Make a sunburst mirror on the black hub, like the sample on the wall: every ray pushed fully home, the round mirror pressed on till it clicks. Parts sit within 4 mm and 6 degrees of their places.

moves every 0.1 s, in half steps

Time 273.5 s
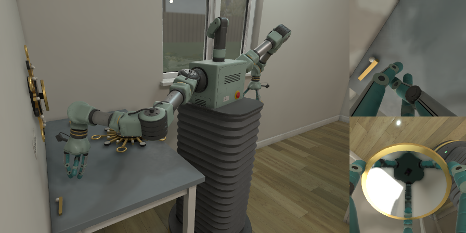C520 R646614642500600500430500428137t500421647i565538648m434539647e661499604 L405626430482598490482506598027t500471634i512488654m484491656e483569417

Rt503511503 Lt500497498i498501500
Rt503511503 Lt500504502i496504493m509505492
Rt503511503 Lt500518511i497505477m504502478
Rt503511503 Lt500523512i504502461m500499461
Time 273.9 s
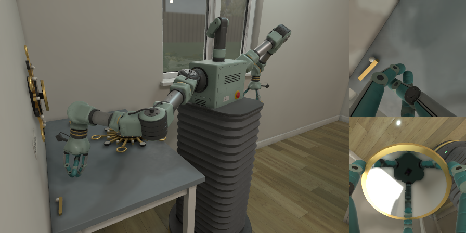C520 R646614642500600500430500428137t500421647i565538648m434539647e661499604 L405626430482598490482506598013t500474636i507493647m493497648e483569417

Rt503511503 Lt500525511i507499461m491494461
Rt503511503 Lt500517508i506496475
Rt503511503 Lt500513507i499498485m498496485
Rt503511503 Lt500507502i503498497m498498496
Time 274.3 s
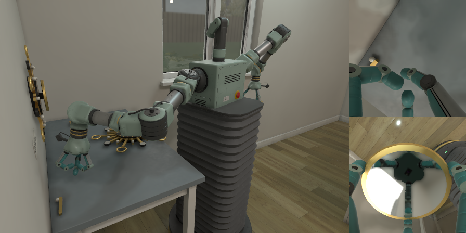C520 R646614642500600500430500428137t500421647i565538648m434539647e661499604 L405626430482598490482506598010t500495646i514492610m485491610e483569417

Rt503511503 Lt500505501i502498498
Rt503511503 L501498499500498500500
Rt503511503 L501500496501492501500i501499499
Rt503511503 L502504489503478505500
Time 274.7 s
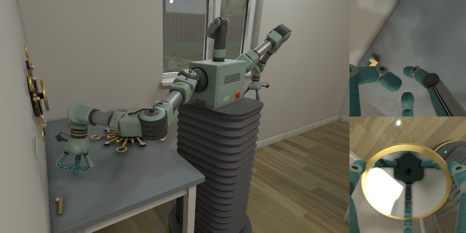C520 R646614642500600500430500428137t500421647i565538648m434539647e661499604 L405626430482598490480506598009t500500647i516490608m484491609e483570417

Rt503511503 L501506477508454512500e520512496
Rt503511503 L504508466511432518500e528510493
Rt503511503 L504504456514416523500e535512491
Rt503511503 L505502451517408526500e538510491
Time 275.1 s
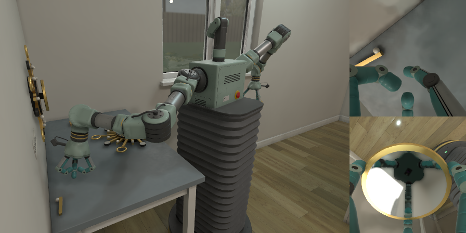C520 R646614642500600500430500428137t500421647i565538648m434539647e661499604 L405627425477597489450498587009t500500647i516490608m484491609e487571416

Rt503511503 L504500450520406528500e539514492
Rt503511503 L504498450523404528500e538514493
Rt503511503 L504500450526404528500e535510494
Rt503511503 L504498450527404529500e536504492
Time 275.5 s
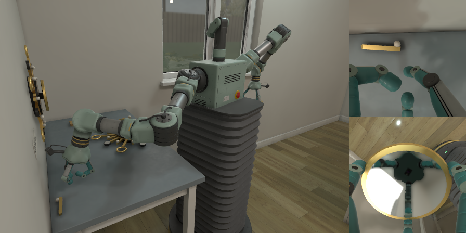C520 R646614642500600500430500428137t500421647i565538648m434539647e661499604 L406627417469594486414479547009t500500647i516490608m484491609e493574415

Rt503511503 L504498450529406531500e536502492
Rt503511503 L504500450529408531500e535504494
Rt503511503 L504502450532412531500e531506495
Rt503511503 L503508457529424528500e527506497
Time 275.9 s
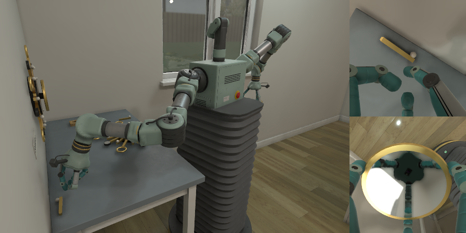C520 R646614642500600500430500428137t500421647i565538648m434539647e661499604 L406628408461590483409459493009t500500647i516490608m484490609e499574414

Rt503511503 L502514467522442520500e521512500
Rt503511503 L503520481515462513500e513508501
Rt503511503 L501520490e506502500
Rt503511503 L501516496e501496499
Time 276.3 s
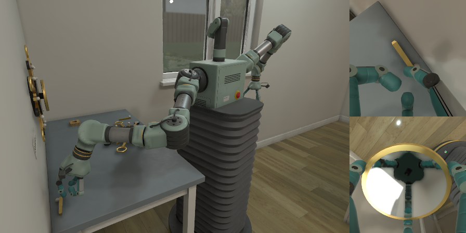C520 R646614642500600500430500428137t500421647i565538648m434539647e661499604 L406630404457588481419453464009t500500647i516490608m484490609e501575414

Rt503511503 Le501496499
Rt503511503
Rt503511503
Rt503511503
Rt503511503
Rt503511503
Rt503511503 L494508498
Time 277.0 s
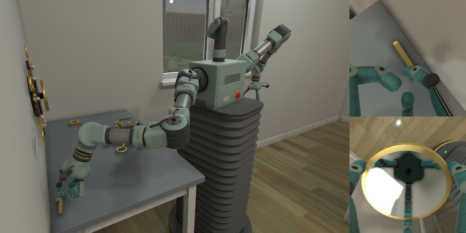C520 R646614642500600500430500428137t500421647i565538648m434539647e661499604 L406632404457588481419453464009t500500647i516490608m484490609e501575414

Rt503511503 L488518492
Rt503511503 L484520491
Rt503511503 L485516490
Rt503511503 L488512495
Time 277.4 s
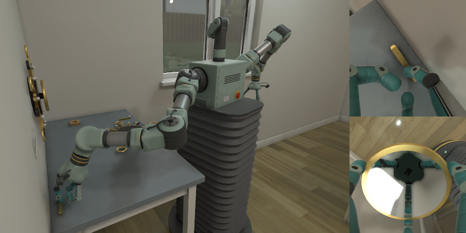C520 R646614642500600500430500428137t500421647i565538648m434539647e661499604 L404635402457588481419453464009t500500647i516490608m484490609e499576414

Rt503511503 L494510498
Rt503511503
Rt503511503
Rt503511503 L501504501
Rt503511503 L504504501
